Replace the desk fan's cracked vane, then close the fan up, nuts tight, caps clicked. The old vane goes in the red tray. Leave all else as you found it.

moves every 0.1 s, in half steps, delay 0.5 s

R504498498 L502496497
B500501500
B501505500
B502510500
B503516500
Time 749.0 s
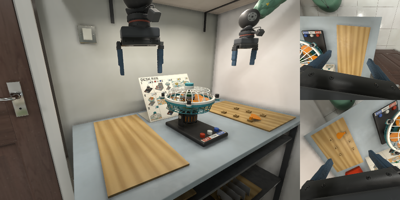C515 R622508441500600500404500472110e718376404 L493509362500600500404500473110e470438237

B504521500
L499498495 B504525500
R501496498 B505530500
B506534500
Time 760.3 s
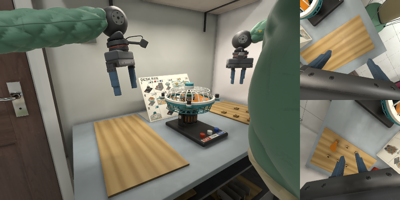C515 R616533438500600500403500526032e713426375 L481523369511599498469501405110e377489293

L516490500501498505500e512486532
L515492497502496504500e510488527
L514492496502498504500e508490523
L508492498501498503500e509490521
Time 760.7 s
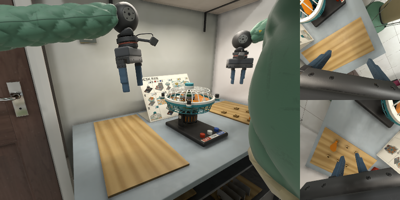C515 R616533438500600500403500526032e713426375 L486521370506600498472500404110e379485302

L505492499501498503500e508492518
L504496498501498503500e507496516
L504496498e508496514
hold
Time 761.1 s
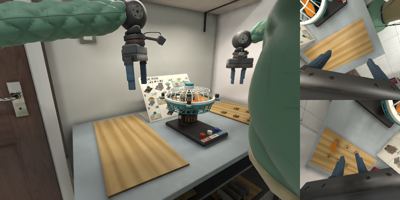C515 R616533438500600500403500526032e713426375 L490520370502600500473500404110e381481307

hold
hold
hold
hold
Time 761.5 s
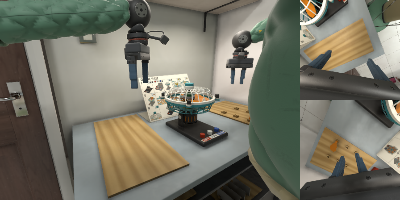C515 R616533438500600500403500526032e713426375 L491519370500600500475500403110e381479309

L499496495
hold
L499496495
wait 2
L501492505
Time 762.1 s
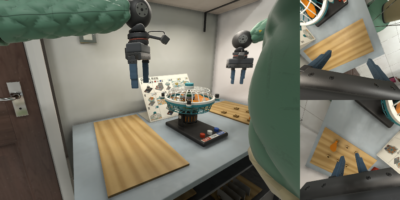C515 R616533438500600500403500526032e713426375 L491519370500600500475500403110e382479309

L507488520500500500460
L518490545502500501460
L529496570502500501460
L538506591500500500460
L542512603500500500460
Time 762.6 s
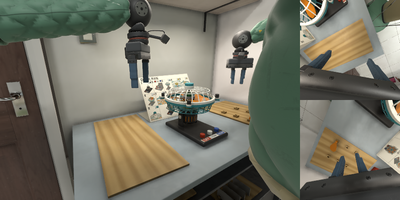C515 R616533438500600500403500526032e713426375 L491518370501600500475500403110e382479310

L547518610500500500462e566514586
L546522609502500501500e569510584
L545526607e571514578
L543530601e570516570
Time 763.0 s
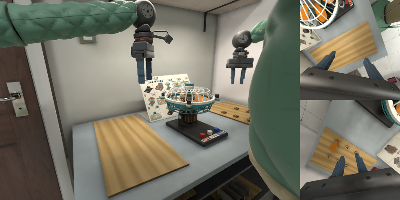C515 R616533438500600500403500526032e713426375 L496518382500600500475500403076e386479318

L538532591
L530534573
L517532542
L506526517
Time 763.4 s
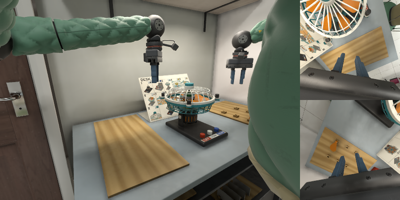C515 R616533438500600500403500526032e713426375 L507523409500600499475499403032e403482339

L499512502
hold
hold
hold
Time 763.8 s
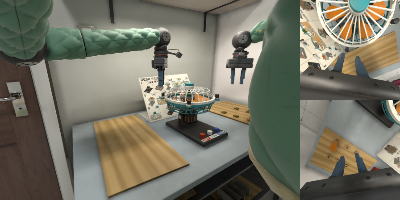C515 R616533438500600500403500526032e713426375 L514531425500600499475499403032e413485349

hold
hold
hold
L499508497
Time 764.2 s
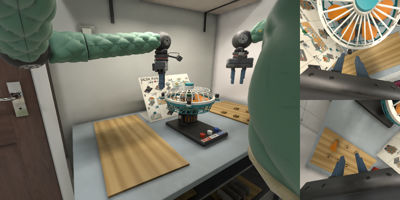C515 R616532438500600500403500526032e713426374 L514533425500600500475500403032e413486349

L498520499
L500532500
L500534500
L499530497
L498522496e507506504
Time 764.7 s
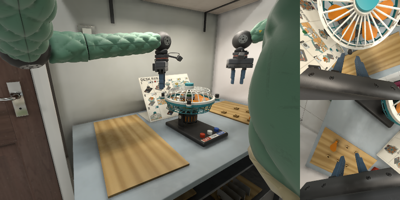C515 R616533438500600500403500526032e713426374 L514533425500600500475500403032e414486349

L498512496e508500507
Le507506504
L499496497
L499496497500500500468
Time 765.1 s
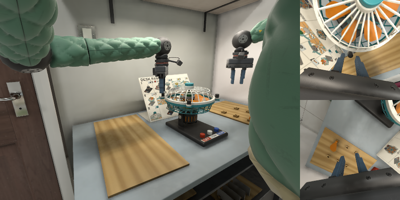C515 R616533438500600500403500526032e713426374 L514539426500600500475500403032e414489348

hold
hold
hold
hold
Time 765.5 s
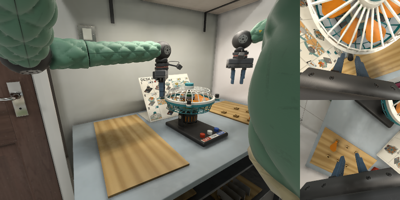C515 R616533438500600500403500526032e713426374 L514543426500600500475500403032e414490348

L499494497
L499492497
L499490497
L499488497
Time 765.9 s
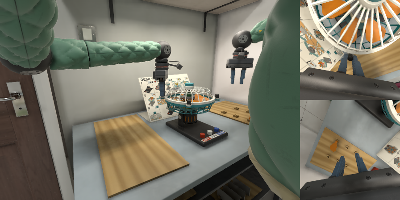C515 R616533438500600500403500526032e713426374 L514543426500600500475500403016e414490348

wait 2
R486494492e487514518 L499490497
R469490489498504503482e487530523 L499492497
R438486483489518515500e486552529
R410480476482534527500e485566530
R384474468473548535500
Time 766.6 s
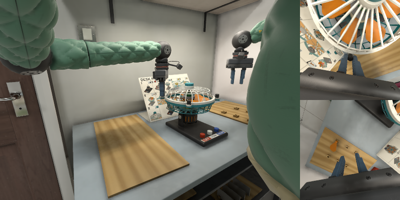C515 R616533438500600500403500526032e713426374 L514543426499600500475500403016e414490348

R372470466465554540500
R364466463457556542500e460522542
R362464462453556542500e457524542
R364462463449554537500e453532545
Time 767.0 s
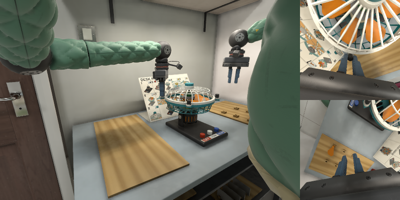C515 R603530435490599494408493538014e713435377 L514543426499600500475500403016e414490348

R371466467449546533500e453534545
R392478470464530523500
R419492472482514511500
R434504471
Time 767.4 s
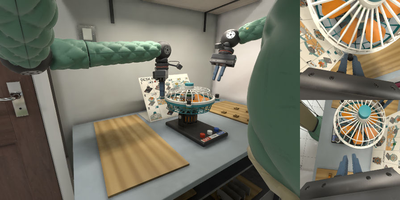C515 R580525429461590478430486570014e709439382 L514543426500600500475500403016e414490348

R442516469
R457518475
R472518484e465508524
R483520490
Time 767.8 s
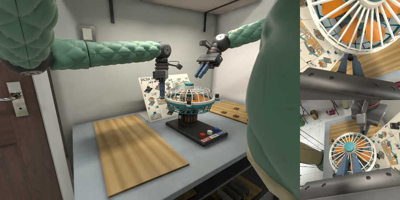C515 R555520423438572468453500588014e701444389 L514543426499600500475500403016e414490348

R490520497
R492526498
R492532498
R491534499 L499486497
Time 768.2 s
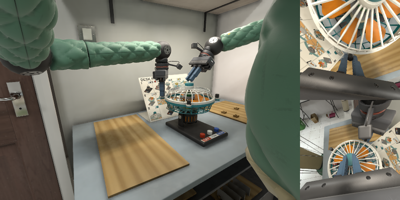C515 R545523418437571467454501589014e694445395 L514543426500600500475500403016e414490348

L499480497
L498474499
R501534491 L498466499
L498460499
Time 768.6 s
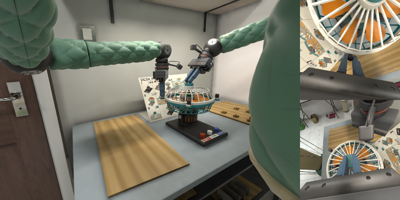C515 R543525417436570467454500589014e691446396 L514543426499600501475500403016e414490348

L499476497
hold
L497498501
hold
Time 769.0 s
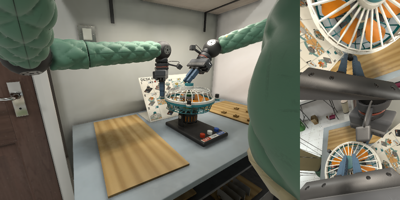C515 R542525418435569467454500589014e692447396 L514542426499600500475500403016e415491348

hold
R499520490 L495486497
R500506493 L487478495500504500500
R500486500 L460490493500514500500e478490483
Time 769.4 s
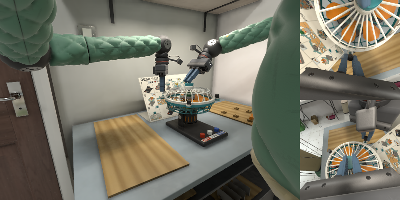C515 R543525418435569467455499589014e691447397 L514537426500600500475500403016e415488349

R503470511506496494518 L433514489500528500500e462492466
R511468534524484486500 L417546484501540498500
R521484556542468476500 L420576482501548498500
R526502568551456467500e436442530 L430600485500554500500
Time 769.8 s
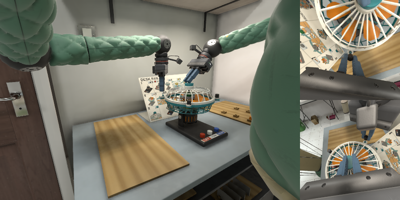C515 R543524418436569467455500589014e691447396 L513535426499600500474500404016e414487348

R530516573554446462500e423440534 L443610490500554500500
R532526574550440457500e412446537 L457616494500554500500
R532532569545440454500e406462538 L472610496500550500500
R529538563537444456500e407474537 L484592495502536501500
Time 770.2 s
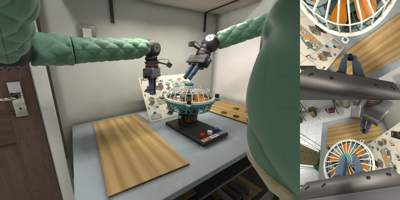C515 R544521424443577470447494585030e690442397 L500542424500600500453500412016e406487341

R526542554526452462500e411488534 L491570495502524501500
R517540535516470477500e437504526 L498546496
R508532514508490491500 L501526498501504498500
R505520503 L501518498
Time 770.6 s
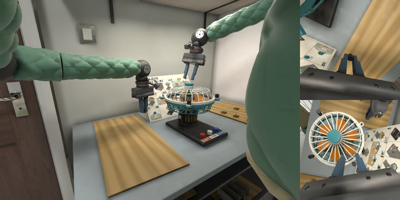C515 R551525439476596487416487553032e677429402 L489566422500600499422500437016e401494333

L501514498
L501508498
L501502498
hold
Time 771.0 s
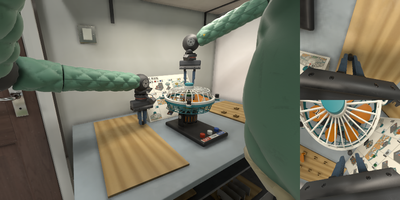C515 R554534449499600499403500526032e663424407 L487580422500600500414500449016e402499332

hold
hold
hold
hold
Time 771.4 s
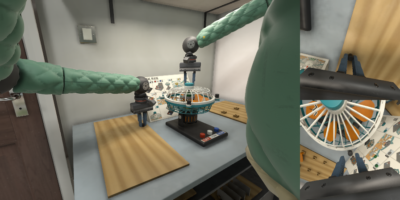C515 R555535449500600500403500526032e662425408 L487582422500600500414500450016e402501331

R498496496
hold
R499498497
hold
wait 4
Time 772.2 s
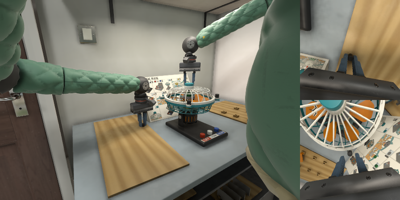C515 R554535449500600500403500526032e662426408 L487582422500600500414500450016e403501331

L501502498500500500516
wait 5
R499500497500498500500 L501492498
R499508497 L501478498
R501518498 L501456498502504497500
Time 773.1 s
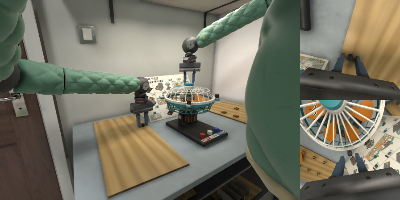C515 R554536449500600500403500526032e662426408 L487583422500600500414500450032e403501331

R501522498 L503432499506514494500e487472499
R499522497 L508408498511534488500e477462492
R499518497 L518384497521556480500e468460479
R499510497500498500468 L533374496528570475483e468464475
R499502497 L545372494535574476500e471470474
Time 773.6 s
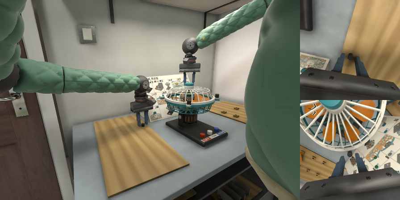C515 R554537449500600500403500525032e662426408 L487580422501600500413500450032e402500331

L563382488538572478500e484482484
L583388483543572481500e492488493
L599404481548570484500
L611422476551566488500
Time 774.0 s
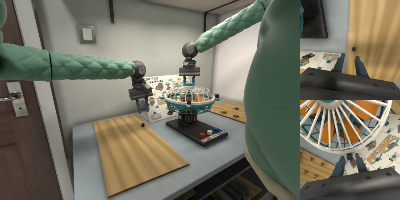C515 R554542449500600500403500525032e661429409 L491556422516598512402518487032e394490326

L620436472554564490500
L624444472558560492500e524524526
L609460479547544495500e529518533
L587476490525522496500
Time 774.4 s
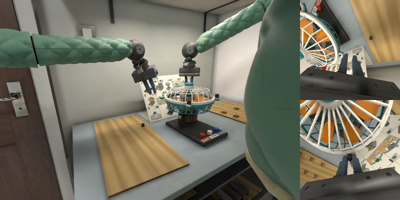C515 R554542449500600500403500524015e661429409 L505535420536590525411526537015e391486322

R501500498 L569492505511508497500
L558510520
L544518523500500500500
L531518518
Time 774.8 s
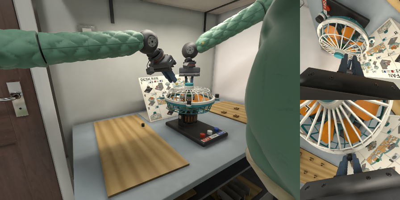C515 R554542449500600500403500524015e660429409 L530522415556574537439506579015e393489325

L518518513
L509520505
L502526504
L504534505
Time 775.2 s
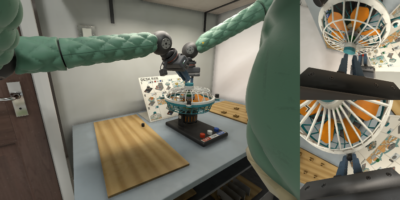C515 R554542449500600500403500524015e660429409 L545523418559571539445500583015e403493335

R501496498 L504538505
R501490498
R501482498
R501474498
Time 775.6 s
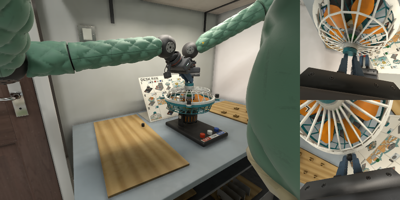C515 R554542449500600500403500524015e660429409 L547525420559570540445500583015e405495337

R501466498
R501466498
R501482498 L501538498
hold
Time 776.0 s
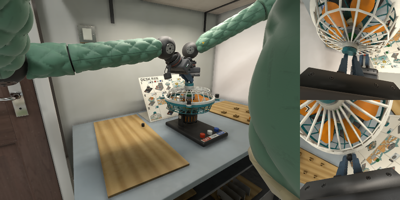C515 R554542449500600500403500524015e660430409 L548525421561568541445500583015e405496337

hold
hold
hold
R504484500500502500500 L502524497
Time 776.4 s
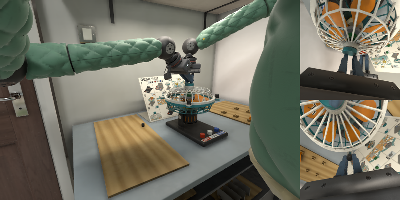C515 R555537449500600500403500524015e661428408 L548525420561568541445499583015e405497337

R514474504500506500500e502488497 L500510496
R544484512500524500500 L501490491
R574506520500544500500e552528486 L499470478493498505500
R591542522500562500500e563564488 L491466451479486513500
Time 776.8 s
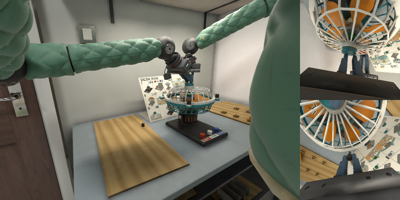C515 R554537449500600500403500524015e661428408 L548525421561568541445500583015e405497337

R589574521500572500500e542566494 L485478427462474522517e504448525
R577598519501578498500e517560503 L480500415449462528500e519450536
R561612519501580498500e499560509 L472514412446454534500e527456541
R542620515501578498500e484564516 L468530415449448537500e537466544
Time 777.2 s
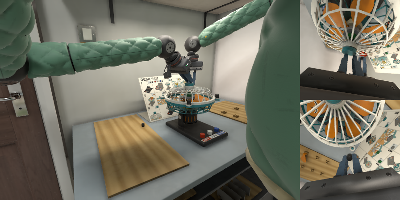C515 R563535453500600500409500541015e669427405 L547522419559571539444501583015e405494338

R532624509501574498500 L469538418451446541500e542472547
R516602505503558499500e486584513 L475544428459452539500e545488542
R507580500502542501500e491582508 L480548435470460536500
R504552498502524501500e487556506 L486542455483476522500
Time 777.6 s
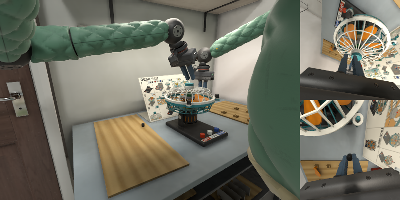C515 R578552457500600499439501579015e677436404 L545521405540588527427512567027e406486342

R500532496 L492534474492490509500
R498518496 L494520490
R497514498
R498508499
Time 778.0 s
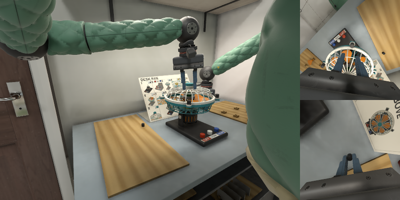C515 R584578460500600499486501599015e676453405 L539531388504600503404503529032e415480352

R499504497
hold
hold
L499498497
